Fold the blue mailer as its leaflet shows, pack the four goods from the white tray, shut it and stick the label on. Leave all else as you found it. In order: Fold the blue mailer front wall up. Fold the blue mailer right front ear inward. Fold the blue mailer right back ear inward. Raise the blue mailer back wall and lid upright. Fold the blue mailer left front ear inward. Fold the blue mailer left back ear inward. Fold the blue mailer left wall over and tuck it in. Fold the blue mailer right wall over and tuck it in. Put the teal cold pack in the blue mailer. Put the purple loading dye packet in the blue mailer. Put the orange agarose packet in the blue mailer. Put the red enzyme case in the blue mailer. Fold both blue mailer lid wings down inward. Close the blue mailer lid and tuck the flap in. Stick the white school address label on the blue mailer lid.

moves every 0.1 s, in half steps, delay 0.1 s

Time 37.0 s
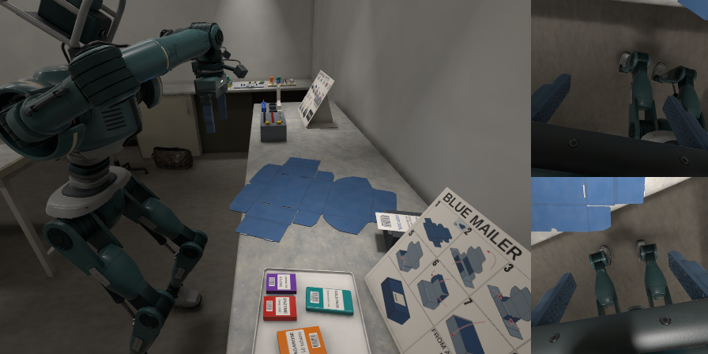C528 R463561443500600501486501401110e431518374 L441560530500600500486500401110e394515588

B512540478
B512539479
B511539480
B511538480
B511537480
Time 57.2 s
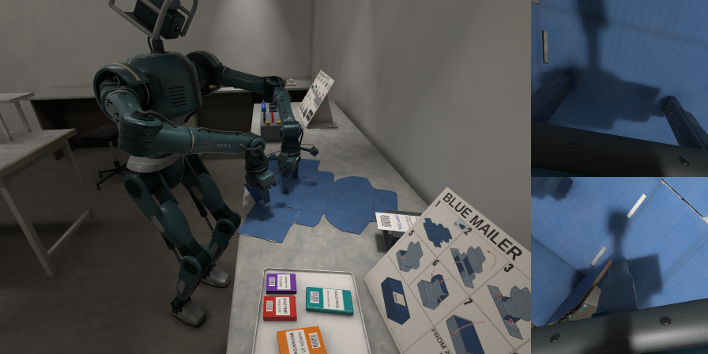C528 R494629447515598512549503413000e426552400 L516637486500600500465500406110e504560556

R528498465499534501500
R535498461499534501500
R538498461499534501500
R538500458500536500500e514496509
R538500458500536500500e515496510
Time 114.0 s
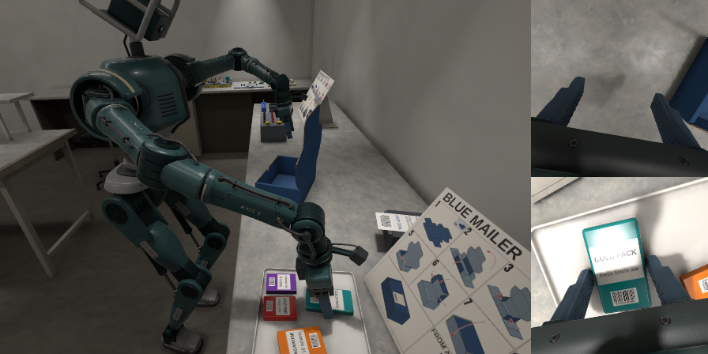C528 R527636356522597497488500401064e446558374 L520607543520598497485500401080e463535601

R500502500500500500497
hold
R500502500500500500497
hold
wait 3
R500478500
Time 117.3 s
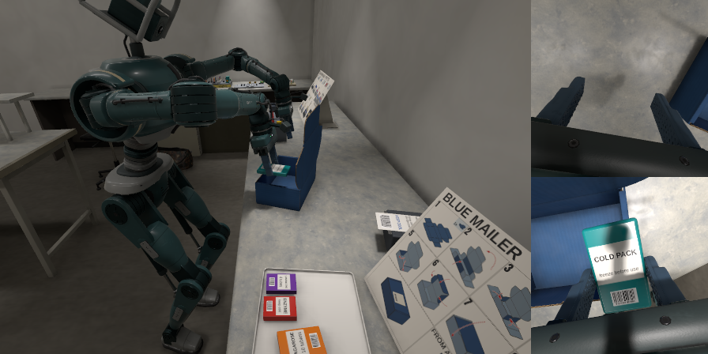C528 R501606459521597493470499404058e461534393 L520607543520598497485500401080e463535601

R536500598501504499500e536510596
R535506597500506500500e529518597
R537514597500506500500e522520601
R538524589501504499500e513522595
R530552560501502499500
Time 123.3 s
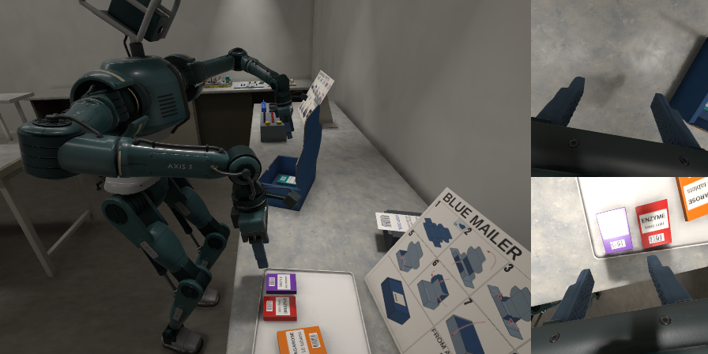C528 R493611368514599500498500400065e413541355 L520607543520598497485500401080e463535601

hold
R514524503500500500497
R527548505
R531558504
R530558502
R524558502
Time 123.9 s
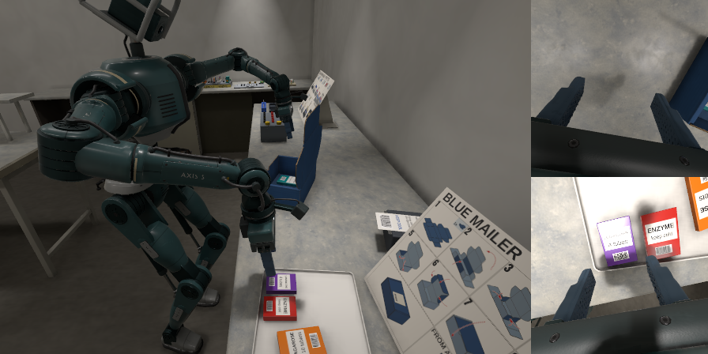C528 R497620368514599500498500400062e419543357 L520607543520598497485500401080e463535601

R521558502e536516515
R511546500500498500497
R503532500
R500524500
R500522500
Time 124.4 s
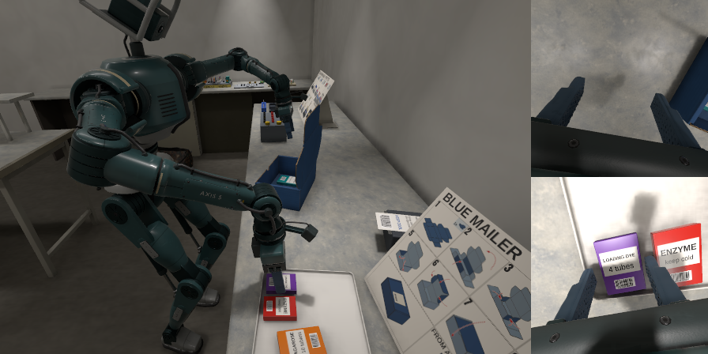C528 R502633369514599500499500400059e426548360 L520607543520598497485500401080e463535601

R500514500
hold
hold
R500500500500500500497
hold
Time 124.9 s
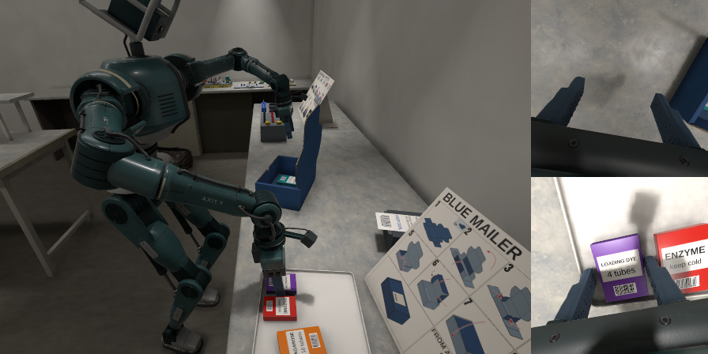C528 R502636369514599500499500400059e427549360 L520607543520598497485500401080e463535601

R500500500500500500497
hold
R500500500500500500497
hold
R500500500500500500497
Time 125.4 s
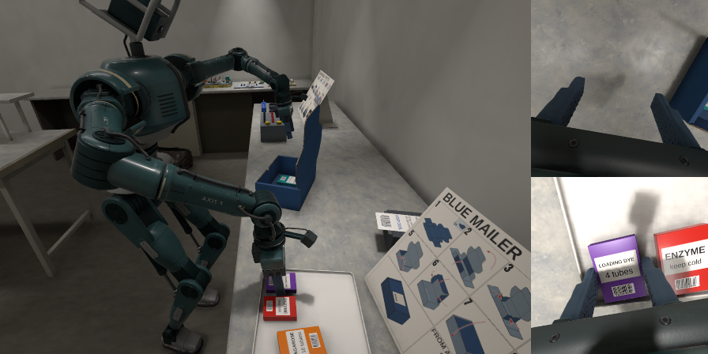C528 R502636369514599500499500400050e427549360 L520607543520598497485500401080e463535601

hold
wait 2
R500476500
R500450500
R494420500
R487406504
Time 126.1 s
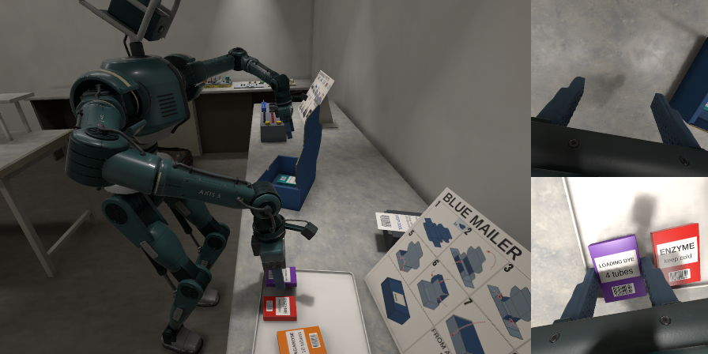C528 R501629369514599500499500400049e425547359 L520607543520598497485500401080e463535601

R484412529500502500500e475466491
R482426559500504500500e485466495
R483448583500504500500
R484466596501506501500
R485482603501506501500
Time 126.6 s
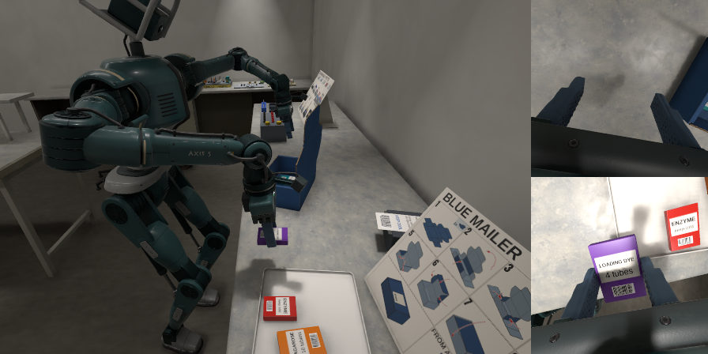C528 R497609383514599499496500400049e420539357 L520607543520598497485500401080e463535601

R486488604500506500500
R488492606500506500500e542486521
R491492606501506501500e550482527
R492492605501508501500
R495494607501508501500
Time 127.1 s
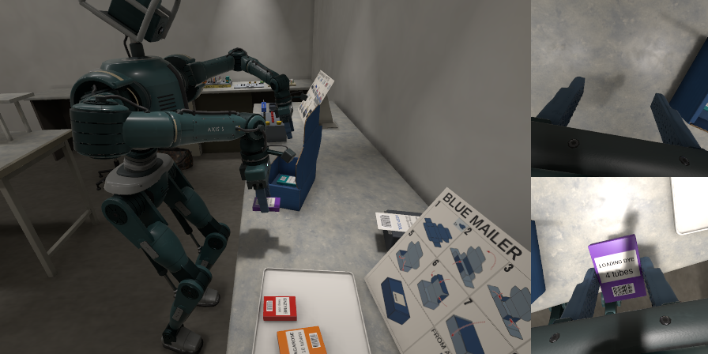C528 R494606411514599498490499401049e430536362 L520607543520598497485500401080e463536601

R499498606501510501500
R503498608501512499500
R509500605501514499500e569490564
R516500604501514501500e572490578
R525500601501514501500
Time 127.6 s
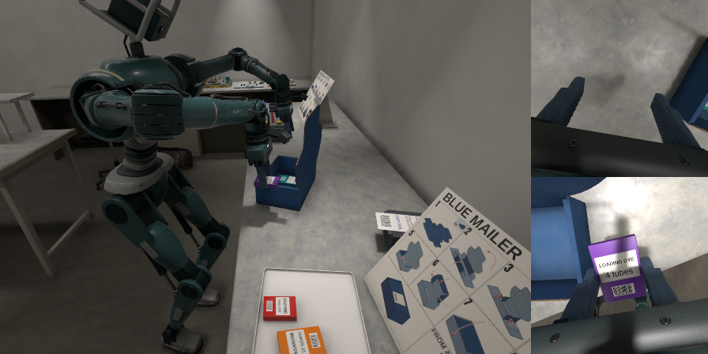C528 R495605439514599496479499402049e448534376 L520607543521598497485500401080e463535601

R529502602500516500500
R532508597501516499500
R533522590501514499500
R530554560e533532566
R523584527500504500500e520542544
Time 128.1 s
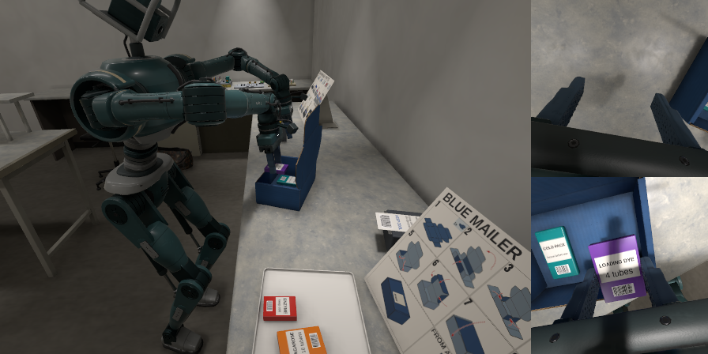C528 R504611466513599495466499406049e466538403 L520607543521598497485500401080e463535601

R517600503e511552523
R513598496e504558513
R509572495e500544506
R504544496e500524506
R504530499e501514507
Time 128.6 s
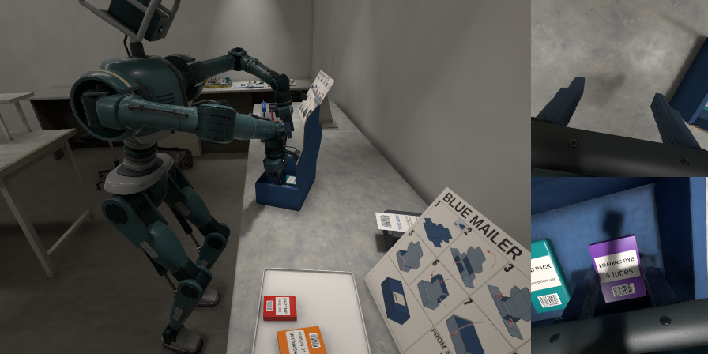C528 R507632466513599495464499407049e467549407 L520607543521598497485500401080e463535601

R504526499500500500512
R501514499
hold
hold
hold
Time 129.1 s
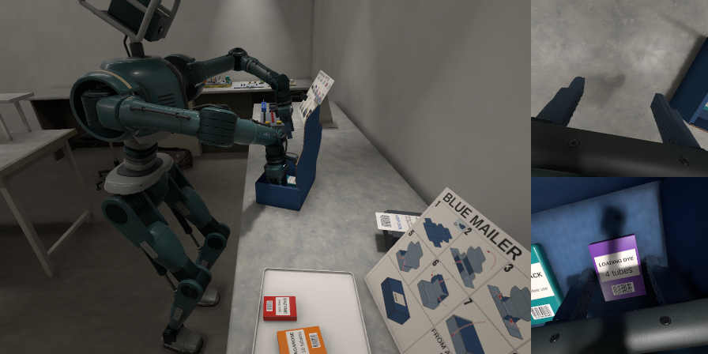C528 R507636466513599495465499406061e468552408 L520607543520598497485500401080e463535601

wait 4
R500500497
hold
R500500500
hold
R499496501
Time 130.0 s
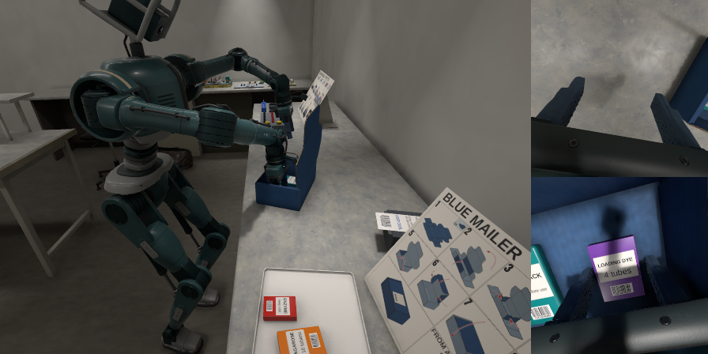C528 R508636466513599495465499406061e467552408 L520607543520598497485500401080e463535601

R496472501
R493442501500500500508
R490416504
R487402504e495444483
R485404495501498499500e491438479
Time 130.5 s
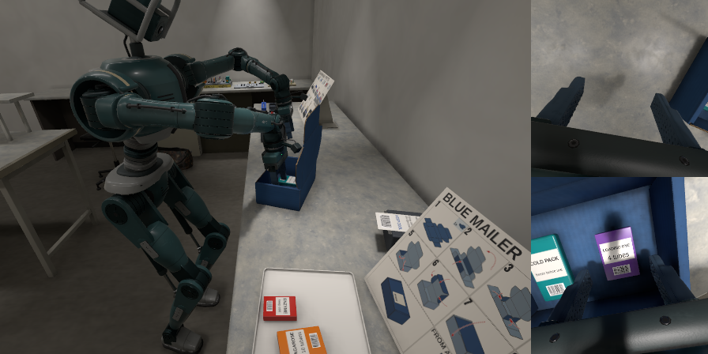C528 R506622466513599495465500406069e467546405 L520607543520598497485500401080e463535601

R481414480500494497500
R473446448499488496500
R468476420499482493500
R467496404499480490500
R471502400499480490500e434492408
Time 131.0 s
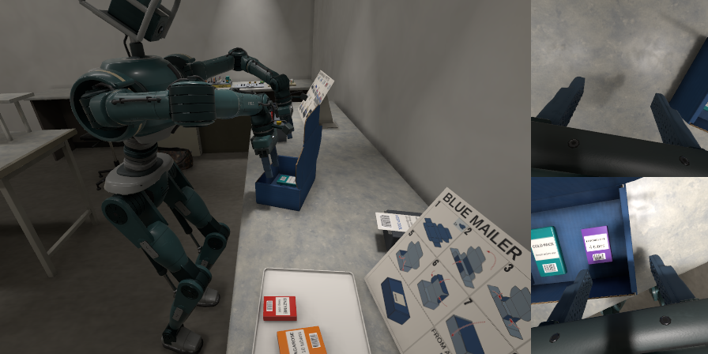C528 R499606453519598496475501403069e460534392 L520607543520598497485500401080e463535601

R477504400499480490500
R482504401499480490500
R487504396497482491500
R492502394497484491500
R498502397499486493500e414508444
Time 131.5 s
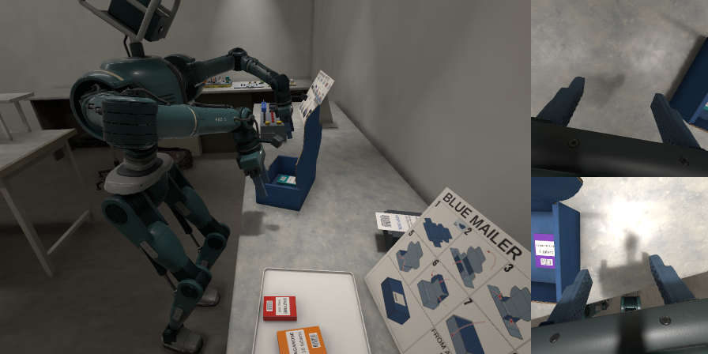C528 R493607426528596500493502400069e439535368 L520607543520598497485500401080e463535602

R499502398497490494500e420506457
R499504395499492496500e423510466
R501504394499492496500
R502504395499494496500
R501506397499494499500
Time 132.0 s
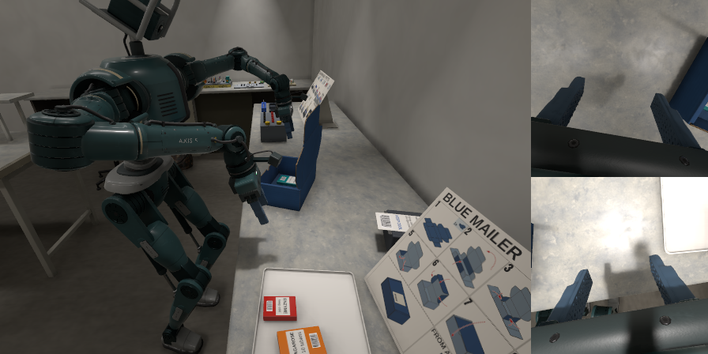C528 R493608398533594502502501400069e416538356 L520607543520598497485500401080e464535601

R502506395499494499500
R502504395499496496500
R502504395497496497500
R502504395499496499500
R502506395499496499500
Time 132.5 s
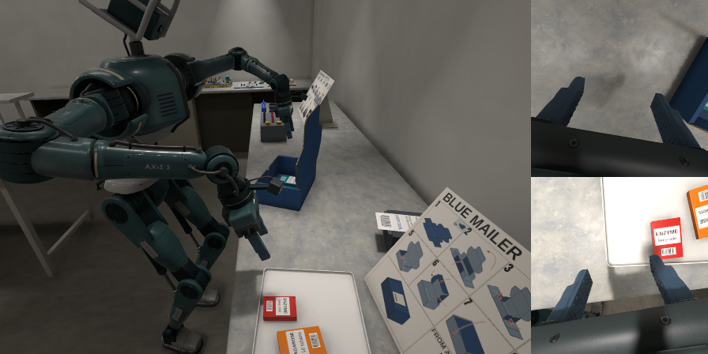C528 R493609366535594503507501400069e402542353 L520607543520598497485500401080e464535601

R502506395497496497500
R502506395497496497500
R504506394499496499500e510498502 Le499500501
R502506395500496497500e518496505
R504504402500496497500
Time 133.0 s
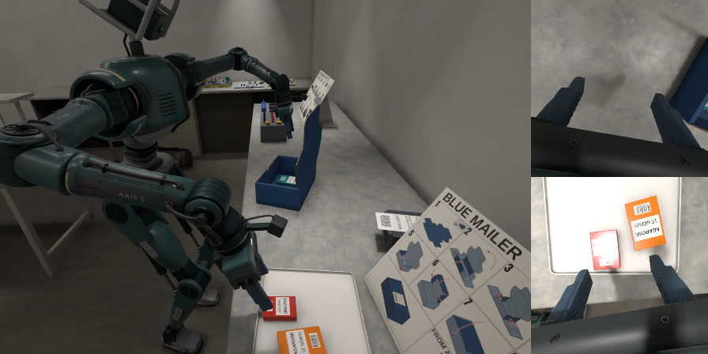C528 R494611341536593504511501401069e402543353 L520607543521598497485500401080e464535601

R501502438499496499500
R500500480
hold
hold
R523524503
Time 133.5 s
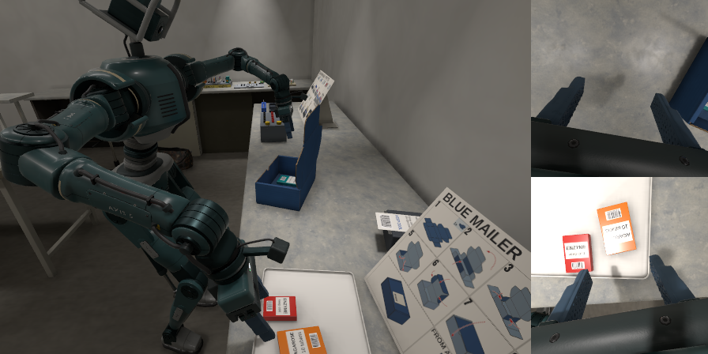C528 R494611330537593505513500401069e405543353 L520607543520598497485500401080e463535601

R545546507
R554558510
R552558508
R545560507
R535562505
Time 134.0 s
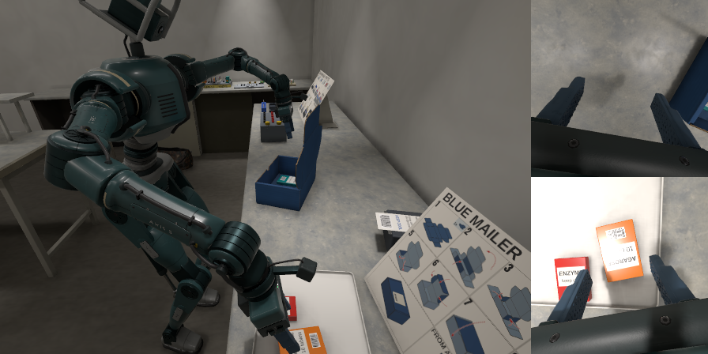C528 R506624332537593505513500401069e419547357 L520607543520598497485500401080e463535601

R518548502
R506532500
R500526500
R500524500
R500514500500498500500
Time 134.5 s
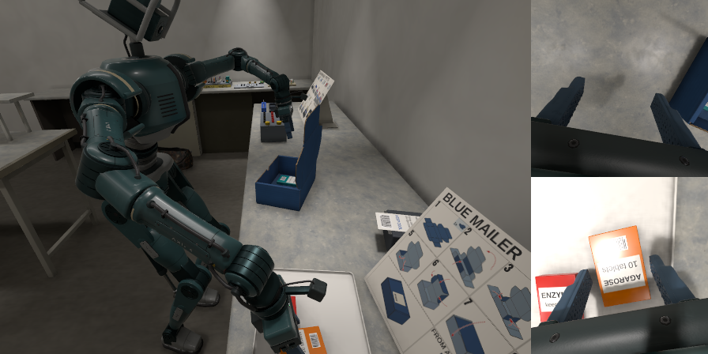C528 R509635333537593505513500401069e427554361 L520607543521598497485500401080e463535601

hold
hold
R499502499499500501497
hold
R500502500500500500497
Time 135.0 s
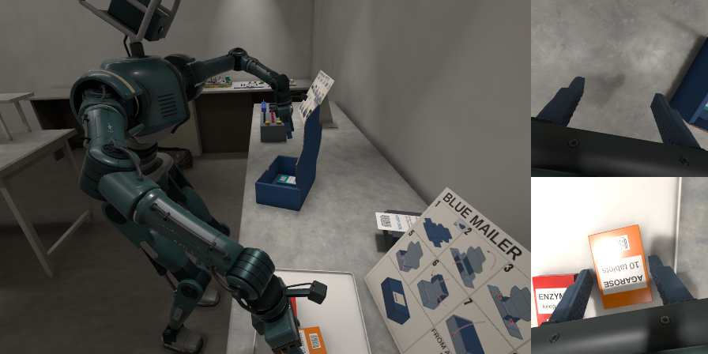C528 R509636333537593505514500401066e427555361 L520607543520598497485500401080e463535601

hold
R500502500500500500497
hold
R500502500500500500497
hold
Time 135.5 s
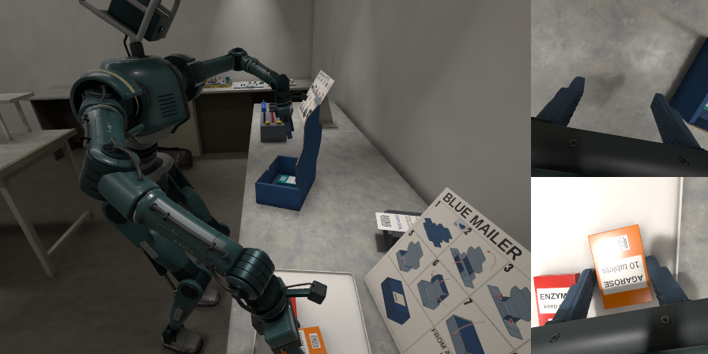C528 R509636333537593505514500401058e427555361 L520607543520598497485500401080e463535601

R500502500500500500497
hold
R500502500499500501497
hold
R500502500500500500500
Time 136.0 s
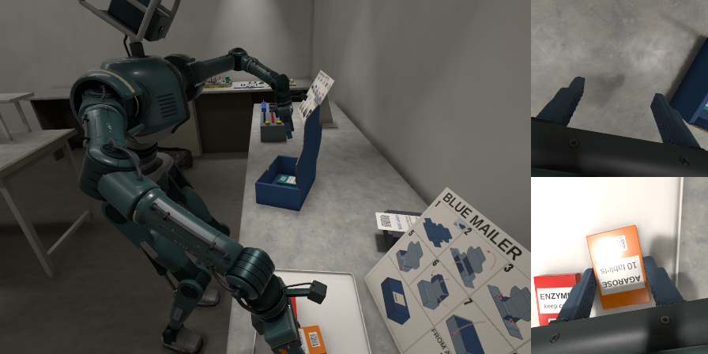C528 R509636333537593505514500401055e427555361 L520607543520598497485500401080e463535601

hold
hold
R501478499e494482497
R499452499e487464490
R494422500
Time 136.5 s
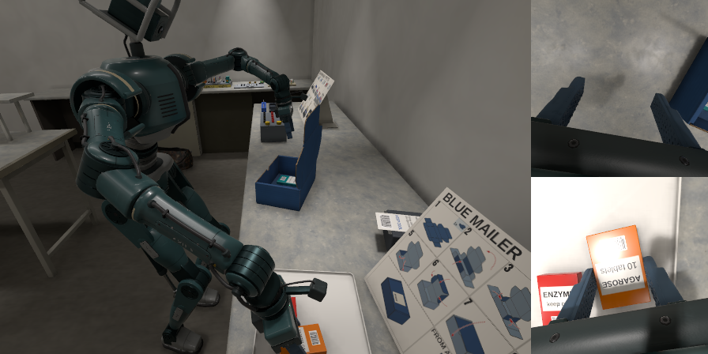C528 R509633332537593505514500401055e427554361 L520607543520598497485500401080e463535601

R489406505
R482412534500502500500
R480434569
R481456590500502500500
R481470601500504500500
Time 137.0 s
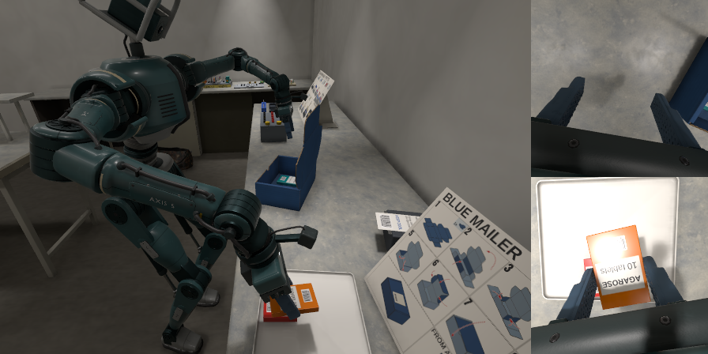C528 R505612342537593504512499401055e415542356 L520607543520598497485500401080e463535601

R481480604501504499500e469486494
R482486606503504500500e483488497
R482490606503504500500e494488500
R482494606501504501500e504492502
R482494609501504501500e511492503
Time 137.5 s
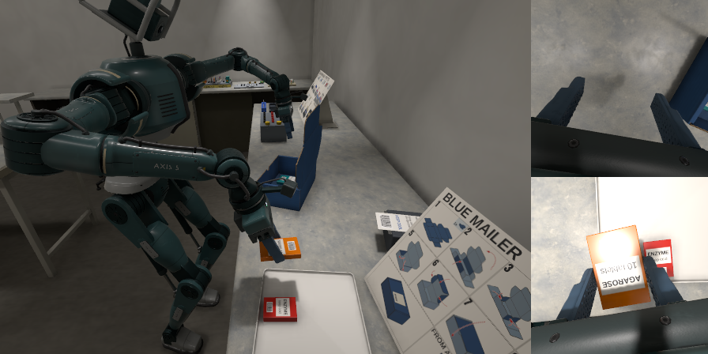C528 R500608370538593503508499400055e408539354 L520607543520598497485500401080e463535601

R482494606501506501500
R482494606503506500500
R484496607503506500500
R485496606500506500500
R486496604500508500500e560480523
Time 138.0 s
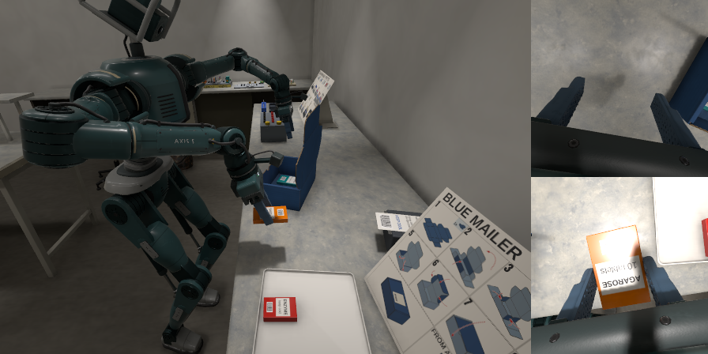C528 R496606399538593501503500400055e414537356 L520607543520598497485500401080e463535601

R488496606501508501500
R492496607501510501500
R496498606501514501500
R501500605503516500500e591488563
R509500605503516500500e592486576
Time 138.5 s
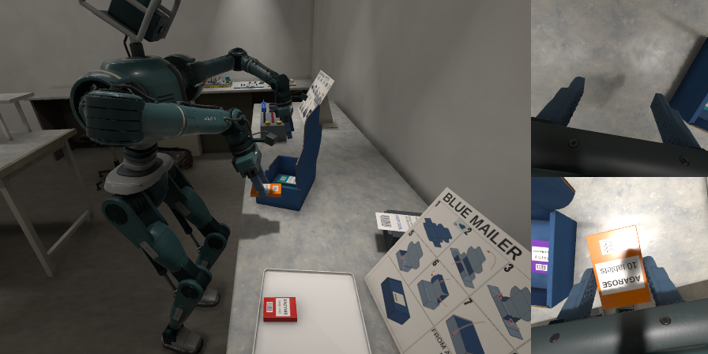C528 R494605427537593497493499400055e435532365 L520607543520598497485500401080e463535601

R519500604500516500500
R526500602500516500500
R529500600501514501500
R532500600503512500500
R535500603501512499500e554506603
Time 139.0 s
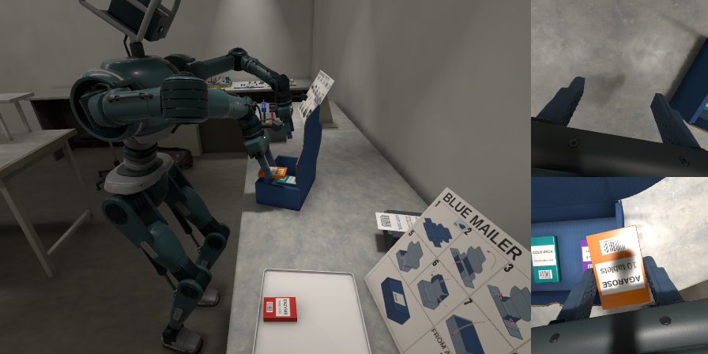C528 R500605455536593492479500402055e458532388 L520607543520598497485500401080e463535601

R536500601500510500500e544504601
R537502600500510500500e536510604
R537506597500510500500e527516604
R536512593501510499500
R534534576501508499500
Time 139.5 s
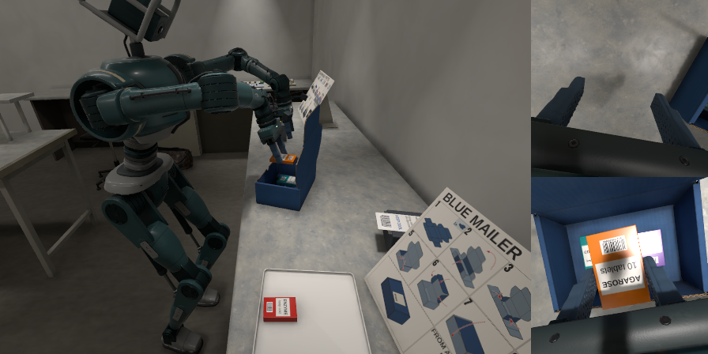C528 R510606482535593488468499405055e469534417 L520607543520598497485500401080e463535601

R530560552500506500500
R522584523
R516594502e500550523
R510574493e498536510
R506542494
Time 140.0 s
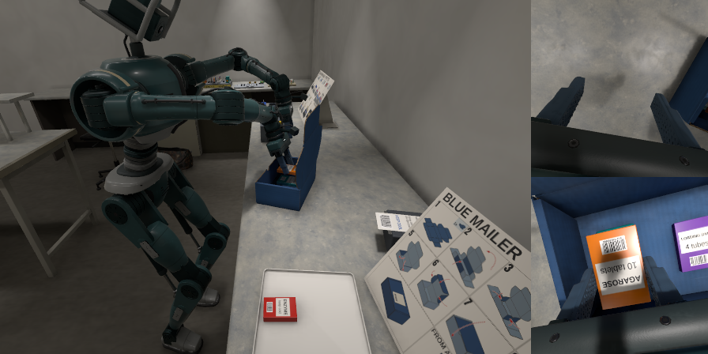C528 R516625491534593486465499407055e471547433 L520607543521598497485500401080e463535601

R503530497
R504526499501500499512
R501516499
hold
hold
